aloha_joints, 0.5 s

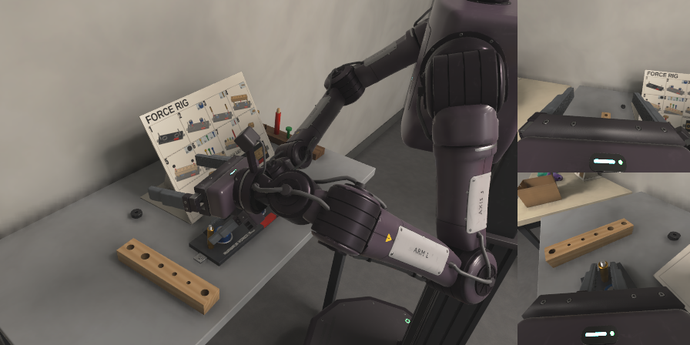R joints 51 1 -100 71 3 -27 -114, 488 262 53, 52 68 -52, 80 -60 0, 24. L joints -18 13 54 130 -61 -12 -136, 462 410 317, 98 -12 -18, -13 -99 -2, 110. Torso joints 782. Base. Camera 165 864 684, 28 -78 -55, -93 -37 5
[-0.309, 0.225, 0.951, 2.272, -1.063, -0.210, -2.370, 1.00, 0.895, 0.014, -1.746, 1.239, 0.052, -0.465, -1.995, 0.21, 0.782, 0.000, 0.000, 0.000]

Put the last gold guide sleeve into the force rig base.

[-0.309, 0.224, 0.951, 2.274, -1.063, -0.211, -2.370, 1.00, 0.954, 0.088, -1.681, 1.412, -0.041, -0.559, -1.959, 0.34, 0.782, 0.000, 0.000, 0.000]
